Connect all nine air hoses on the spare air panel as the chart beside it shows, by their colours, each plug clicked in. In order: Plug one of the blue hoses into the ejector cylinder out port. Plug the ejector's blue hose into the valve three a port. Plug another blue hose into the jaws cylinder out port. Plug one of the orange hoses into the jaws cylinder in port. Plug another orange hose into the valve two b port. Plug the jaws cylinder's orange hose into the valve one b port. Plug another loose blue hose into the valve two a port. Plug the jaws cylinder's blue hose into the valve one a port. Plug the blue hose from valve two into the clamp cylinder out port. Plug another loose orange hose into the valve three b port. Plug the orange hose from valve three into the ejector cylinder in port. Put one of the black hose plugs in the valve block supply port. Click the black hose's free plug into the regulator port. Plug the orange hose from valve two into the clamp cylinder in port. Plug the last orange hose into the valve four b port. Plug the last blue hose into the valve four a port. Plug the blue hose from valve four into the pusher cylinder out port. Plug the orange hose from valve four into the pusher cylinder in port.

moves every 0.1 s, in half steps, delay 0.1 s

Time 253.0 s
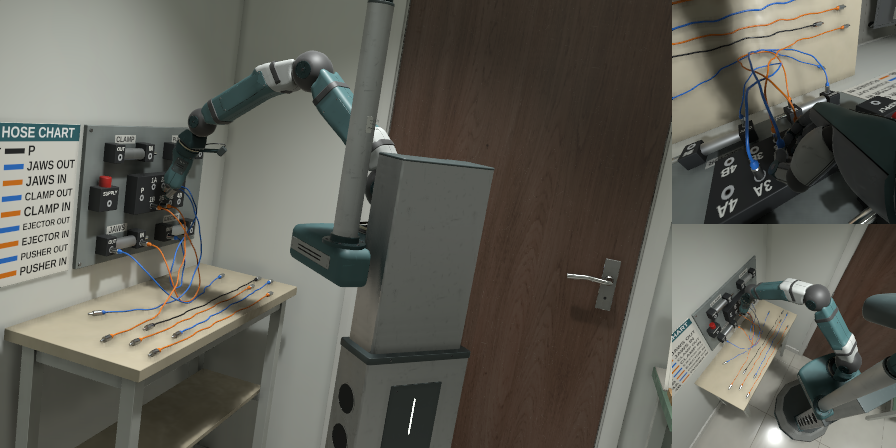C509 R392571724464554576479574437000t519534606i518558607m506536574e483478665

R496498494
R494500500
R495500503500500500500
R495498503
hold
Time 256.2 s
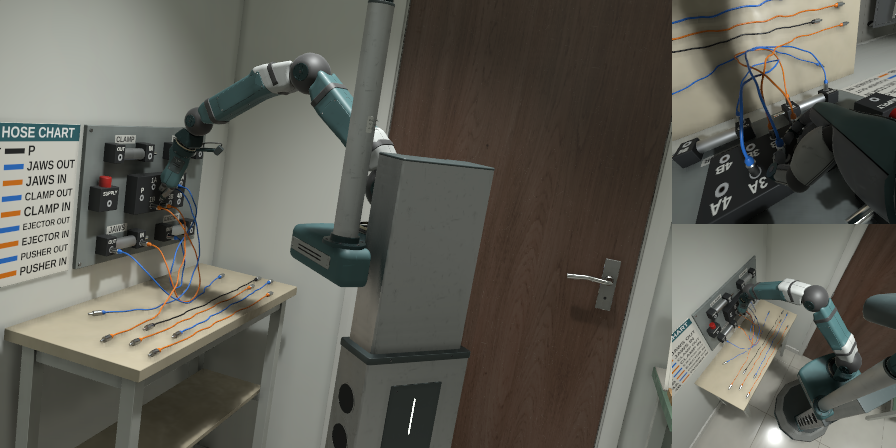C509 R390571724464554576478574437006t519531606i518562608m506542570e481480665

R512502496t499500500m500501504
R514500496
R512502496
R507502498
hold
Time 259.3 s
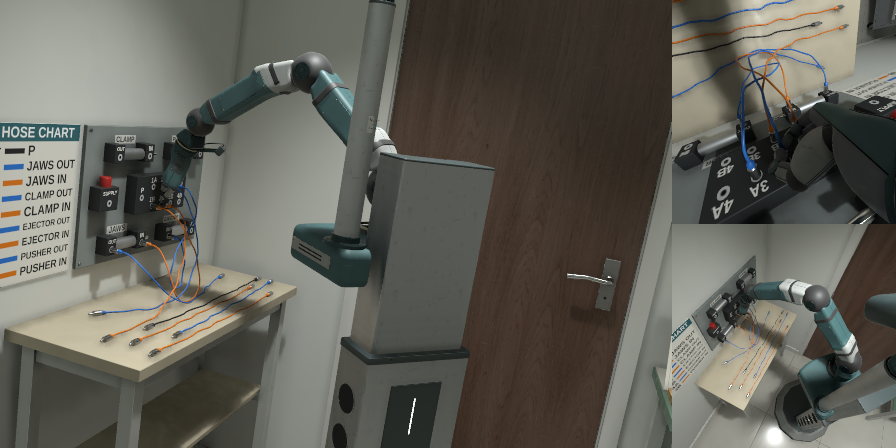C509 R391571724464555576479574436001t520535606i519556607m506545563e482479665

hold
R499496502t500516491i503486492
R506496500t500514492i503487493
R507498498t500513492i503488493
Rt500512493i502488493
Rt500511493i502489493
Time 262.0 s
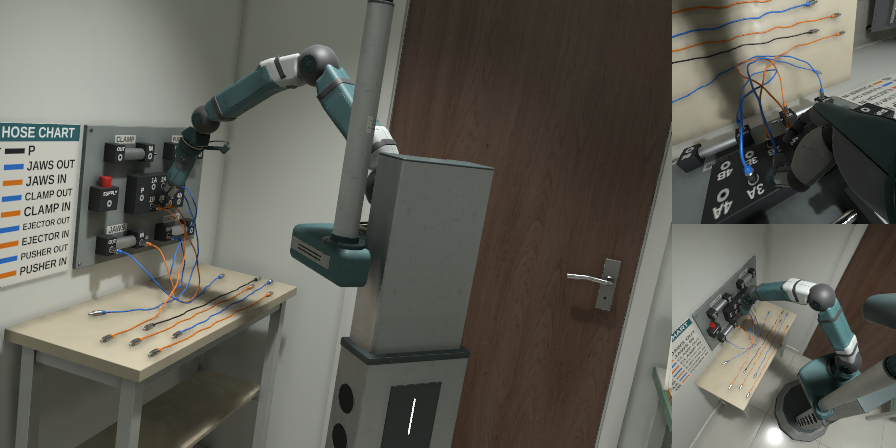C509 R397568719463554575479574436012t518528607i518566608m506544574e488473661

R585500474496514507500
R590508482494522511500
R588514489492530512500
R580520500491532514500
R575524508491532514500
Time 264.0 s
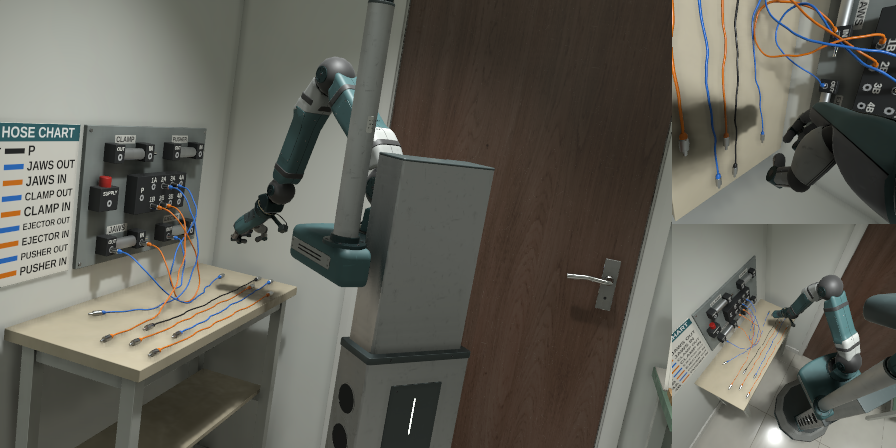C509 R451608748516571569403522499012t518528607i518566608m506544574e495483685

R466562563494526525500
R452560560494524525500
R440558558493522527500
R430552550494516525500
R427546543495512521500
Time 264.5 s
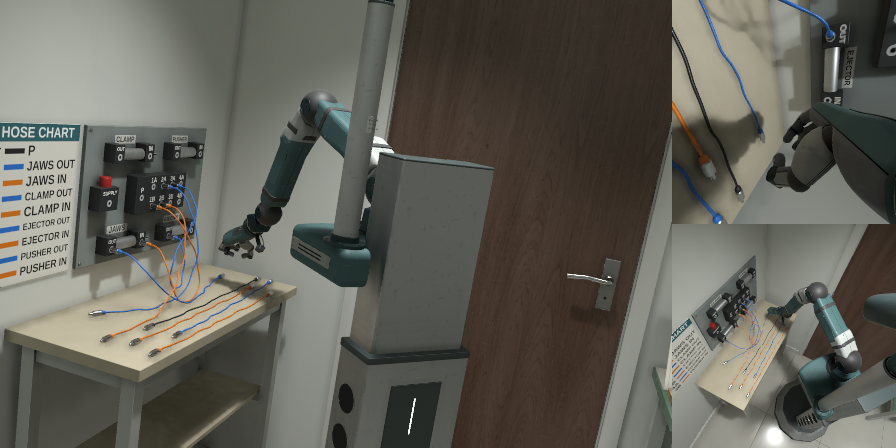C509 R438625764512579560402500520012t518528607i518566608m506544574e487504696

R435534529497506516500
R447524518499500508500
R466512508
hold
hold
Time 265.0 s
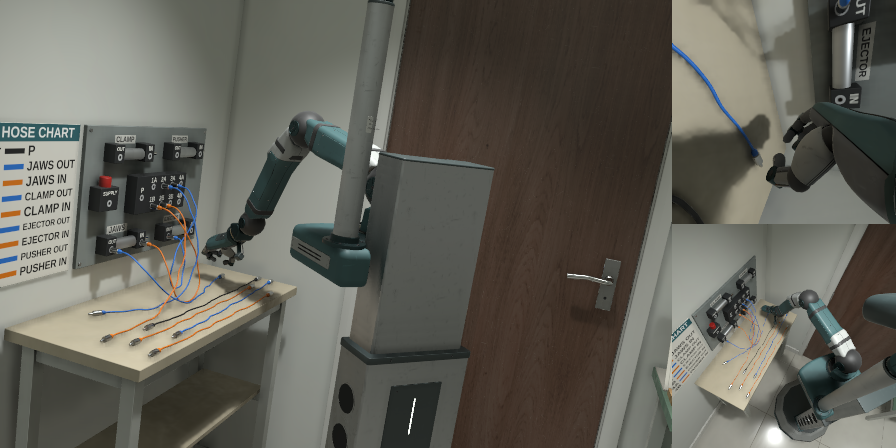C509 R427631769508581559403493522012t518528607i518566608m506544574e483515698

hold
hold
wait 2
R501512509500502500500
R504526518
R506540525500504500500
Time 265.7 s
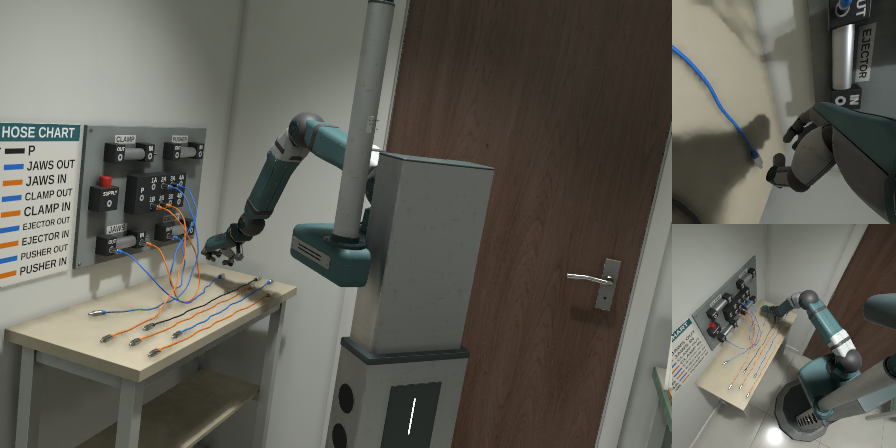C509 R427632770508580559403493523012t518528607i518566608m506544574e483518699

R508546526
R506542519500502500500
R504534514500502500500
R501524509
R501516504
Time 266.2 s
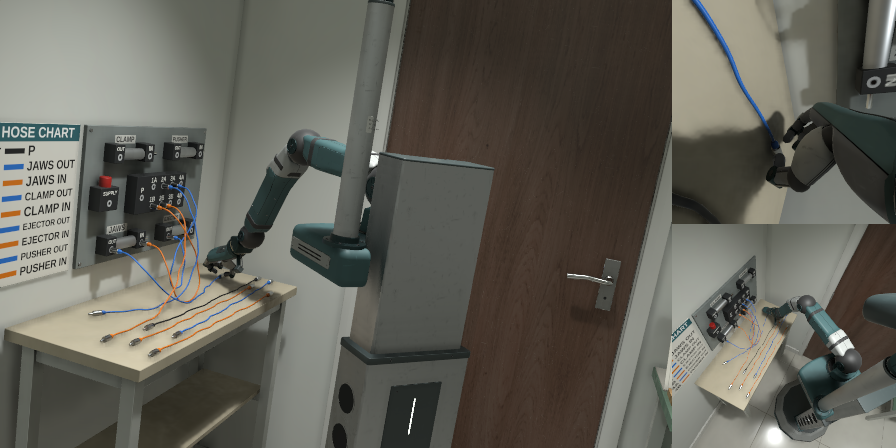C509 R428643776510581558404493525012t518528607i518566608m506544574e483529702

R501508503
hold
hold
Rt500504500i500495500
hold
Ri501494500
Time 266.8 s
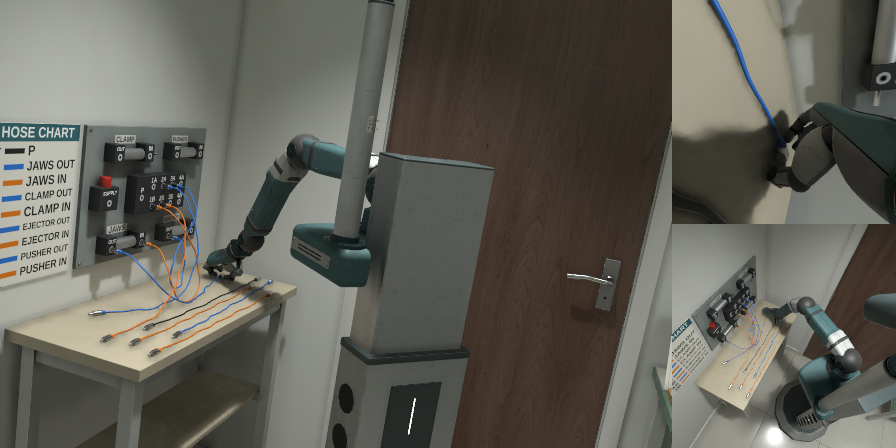C509 R428644776510580558404493526009t517530606i518564608m506544574e484530702

Rt501502500i501494499
Rt501502500i501494499
Rt501502500i501495500
Rt501501499i500498499m500500499
Rt501507497i501493496m500500497
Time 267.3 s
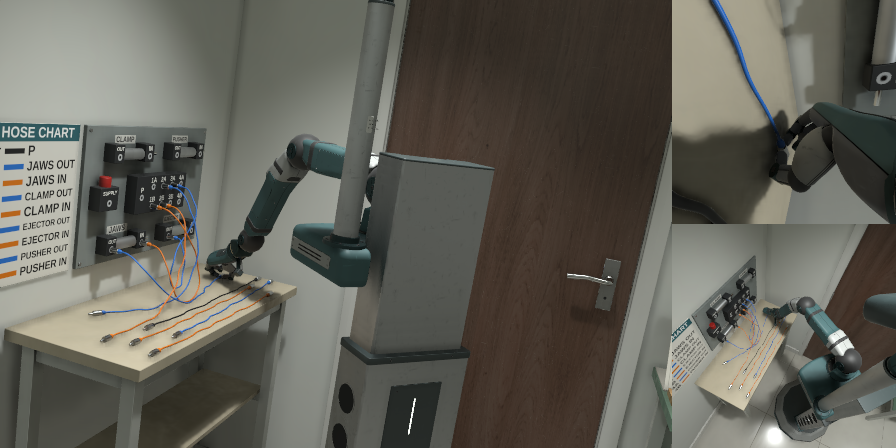C509 R428644776510580559404493526003t517532606i519557608m506544574e484530702

Rt502512493i502489492
Rt502513493i503488492m500500497
Rt502514493i503485492m500500497
Ri503485491m500500497
Rm500500497
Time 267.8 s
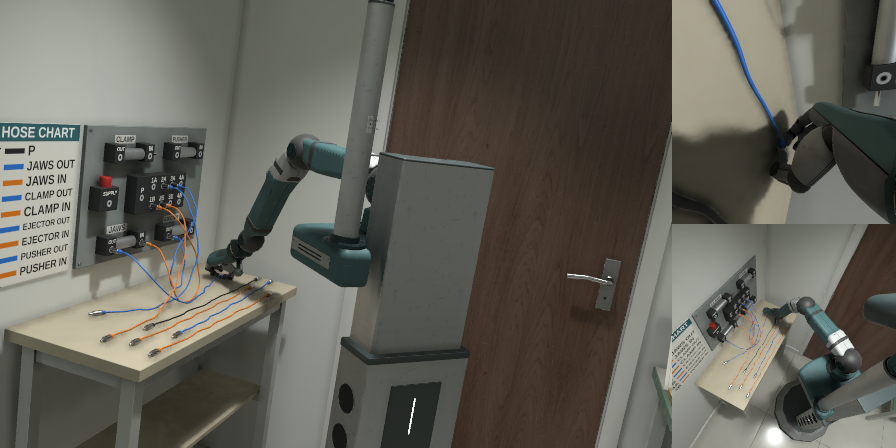C509 R428644776510580559404493526002t517534606i518558608m507544570e484530702

Rt502514492m500500497
hold
Rm499496501
Rm499496501
Rm499497502
R501502498500500500500m500497502
Rm500497503
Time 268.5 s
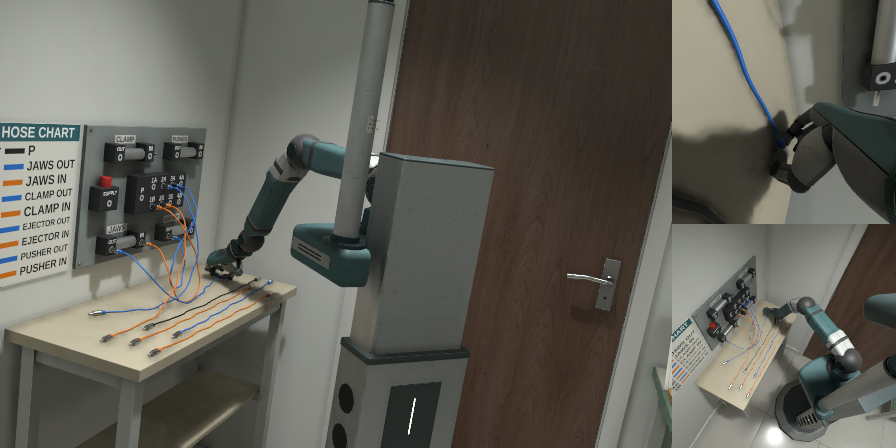C509 R428644776510580559404493526000t517534606i519557608m506538570e484529702

Rm500497503
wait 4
R509496497
R522488491500502500500
R535474484
R546464477501502496500
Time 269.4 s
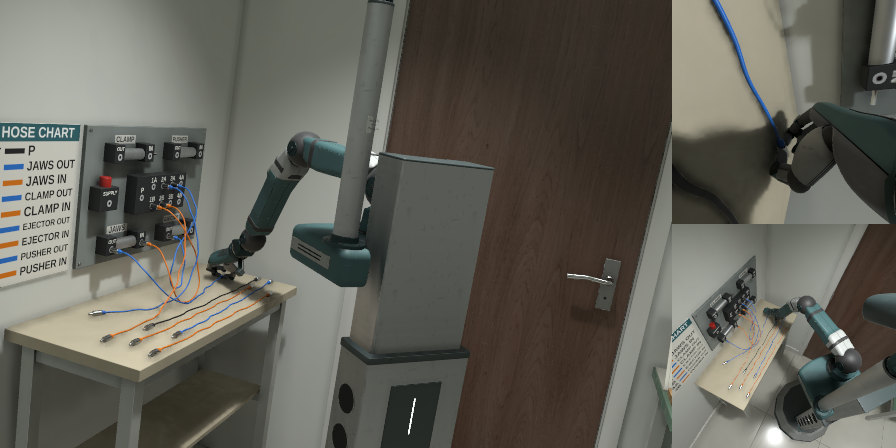C509 R431643774510580558404493526000t518534606i519557608m506537572e485524702

R558452467501496490500
R564442454504492482500
R561434444503486478500
R556432441502482475500
R548432434503478473500
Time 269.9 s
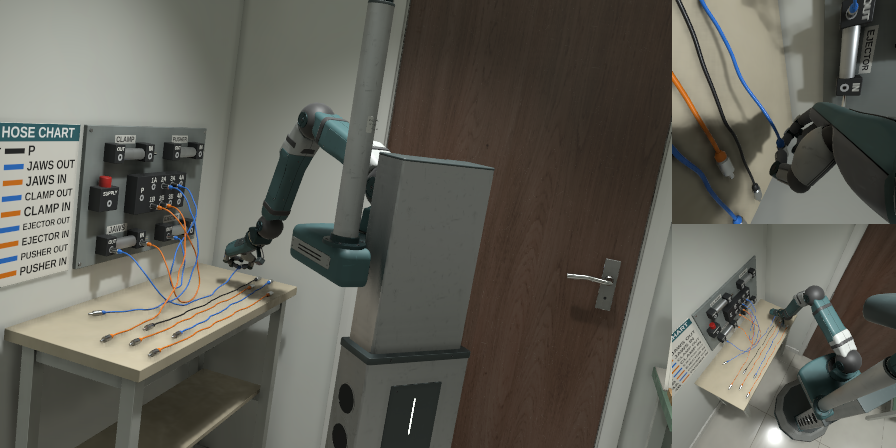C509 R447627762516577562402505519000t518534606i519557608m506537572e490501697

R539430429503476473500
R529430427504474476500
R520432427504472476500
R510434427502470475500
R501436429501470477500
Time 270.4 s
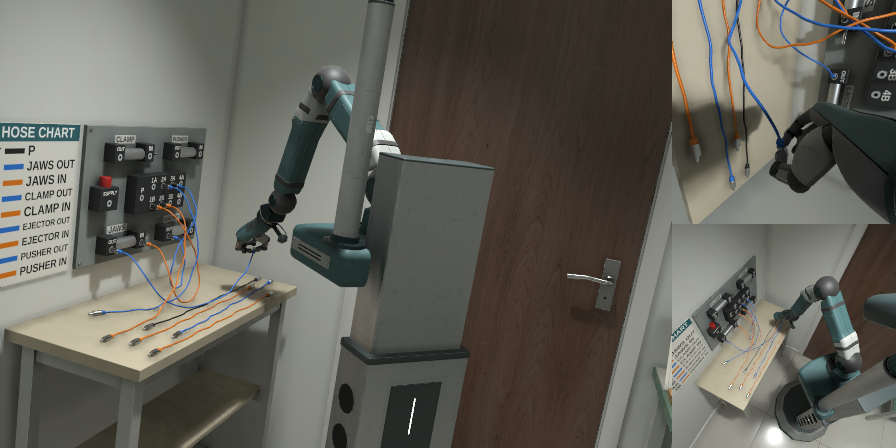C509 R455608742517570569404527495000t518534606i519557608m506537572e496478682

R494440430503468480500
R486444434504468482500
R479446438504468482500
R474448440502466482500
R466450444504466482500
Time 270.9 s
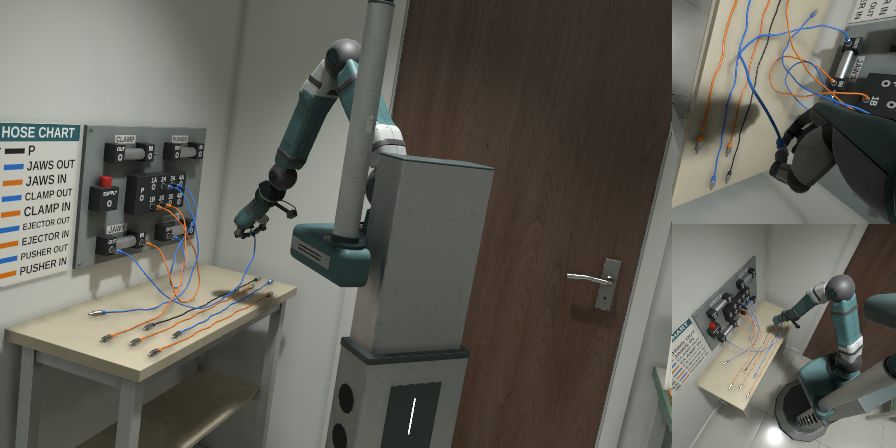C509 R451593725507566575416544469000t518534606i519557608m506537572e503465666

R461452447503466484500
R453456451503466484500
R448460455504466487500
R441462461504466487500
R435464468505466485500
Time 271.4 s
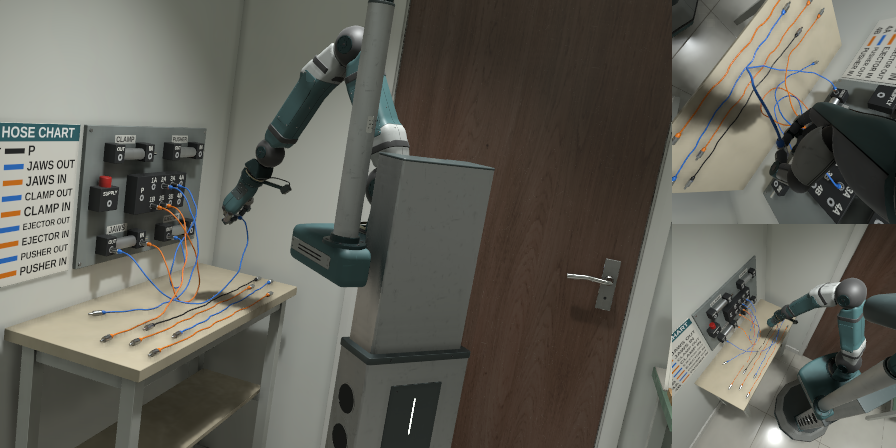C509 R439580712491562578437557447000t518534606i519557608m506537572e505461656

R427466473505466485500
R418470479505466485500
R411476487505468485500
R406480498505468485500
R404486508504472487500
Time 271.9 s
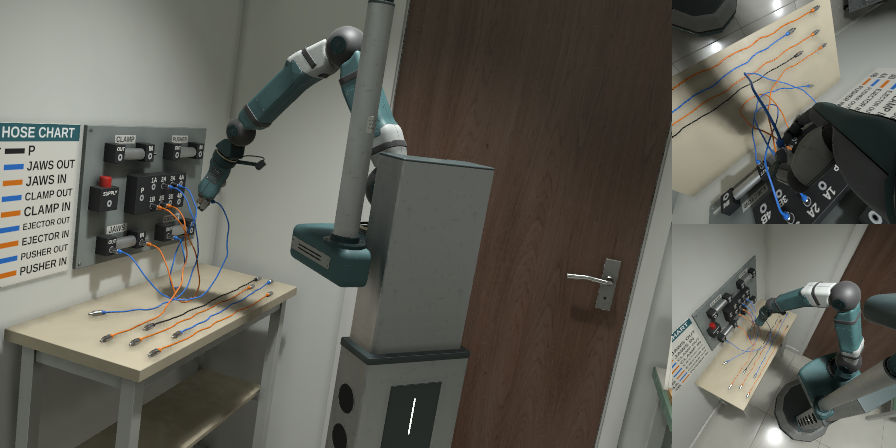C509 R417572707475561575466567434000t518534606i519557608m506537572e497465656

R409490514505478491500
R428494514504486495500
R450496511
R475498506500498500500
hold
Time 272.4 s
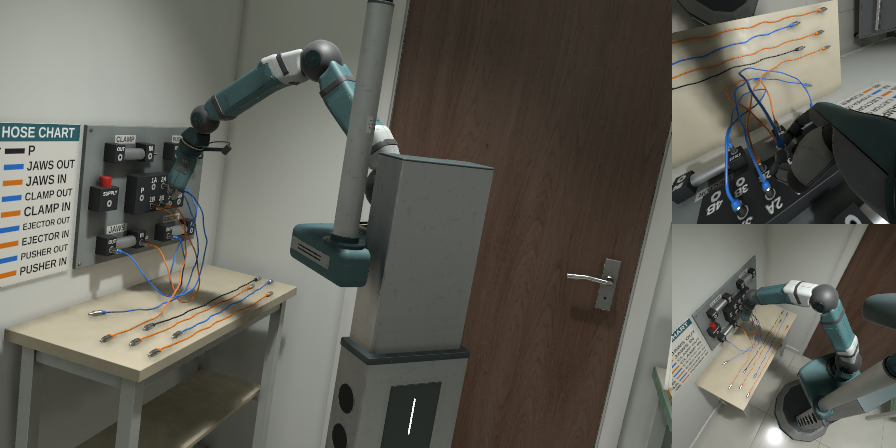C509 R397570710469561573480570432000t518534606i519557608m506537572e486473659

R500498500
hold
hold
hold
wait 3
R488502504499502502500
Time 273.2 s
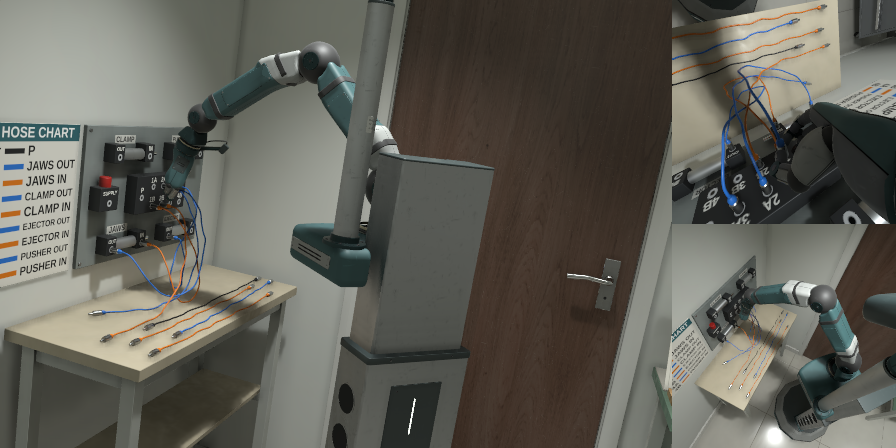C509 R397570710469561573480570432000t518534606i519557608m506537572e486473659

R475504511499504504500
R468506513499504504500
R466504512499504504500
R474500508
R484500505
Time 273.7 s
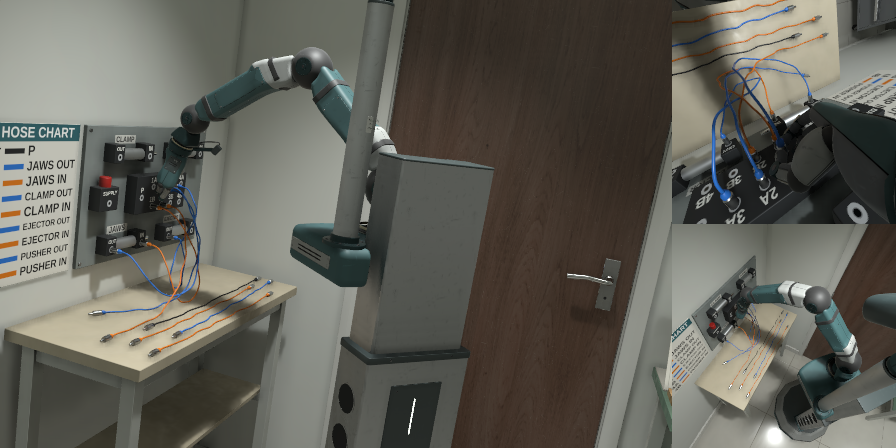C509 R390571713470561573476569432000t518534606i519557608m506537572e481478661

R491500503
R493500502
R495500503
R495500503
R495498503
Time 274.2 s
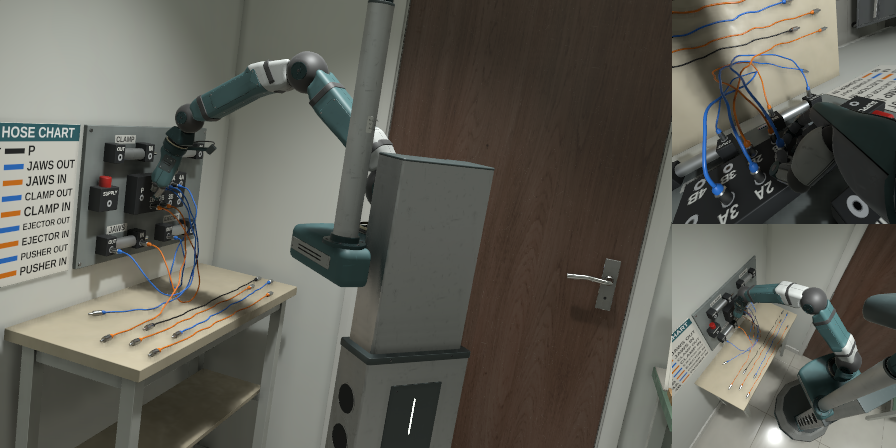C509 R387571713470561573476569432000t518534606i519557608m506537572e480480662

R495498503
hold
hold
hold
R502498501
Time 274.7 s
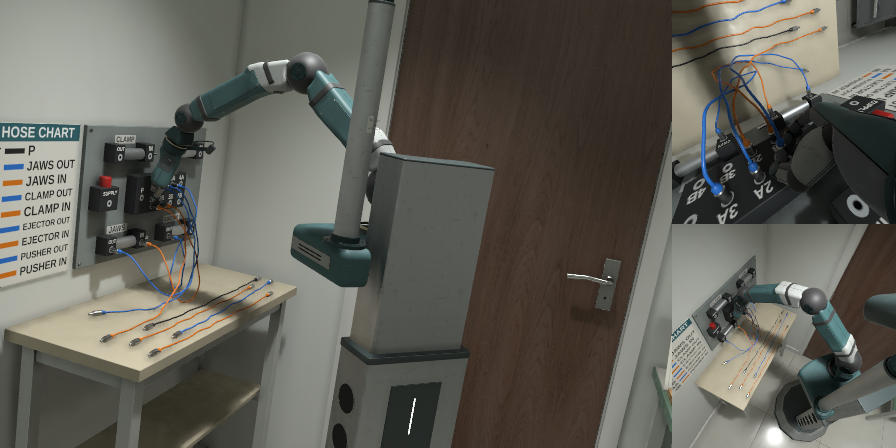C509 R387571713470561573476569432000t518534606i519557608m506537572e479480662

R506500500
R506502500
R504502501
R499502504500500500500
R494502504
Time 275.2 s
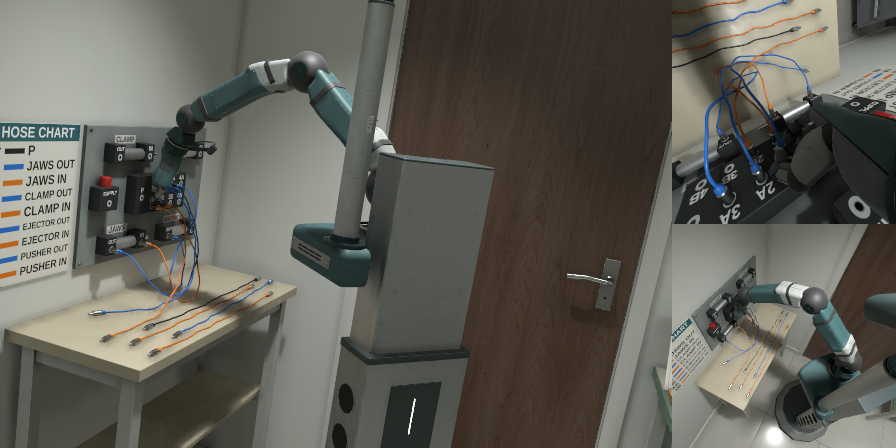C509 R388571714469561573476570432000t518534606i519557608m506537572e480480662

R495500503
R495498503
hold
hold
R500498500
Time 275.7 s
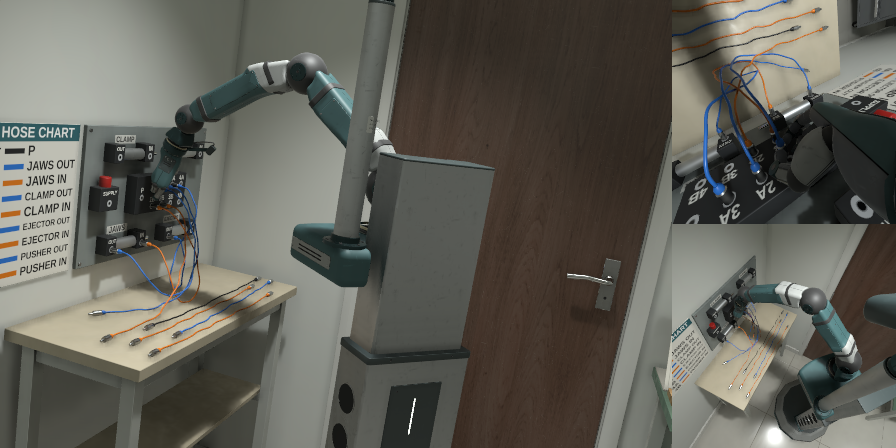C509 R387572714470561573476569432000t518534606i519557608m506537572e479480662

R505498497
R506496496
R501492496
R496494499
R494500500
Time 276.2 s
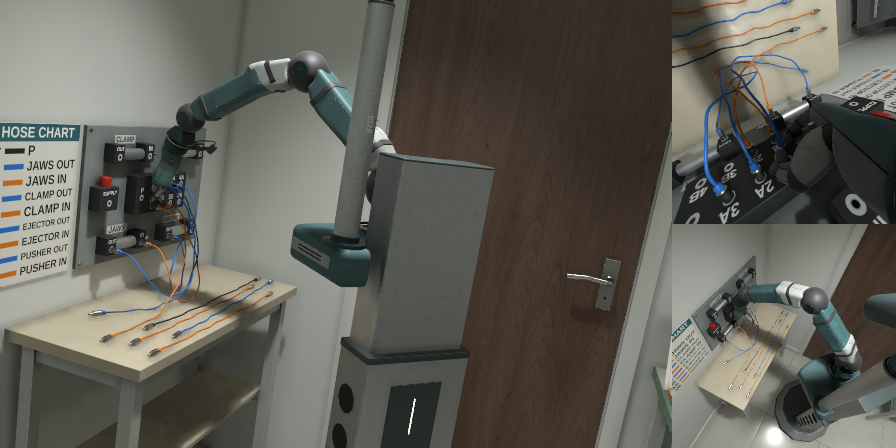C509 R388570713469561573476569432000t518534606i519557608m506537572e480479661

R493500502
R495498503
hold
hold
hold
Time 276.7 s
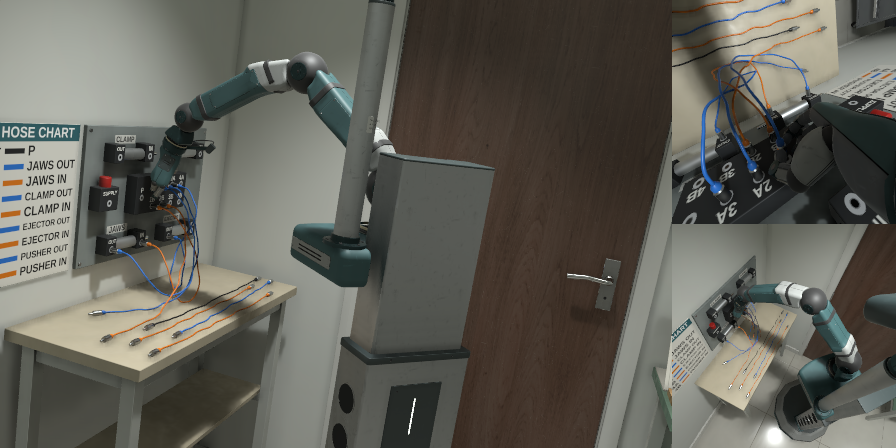C509 R387571713469561573476569432000t519534606i519557608m506537572e480480661

R502500501
R506500500
R508500503
R505500504
R499502504
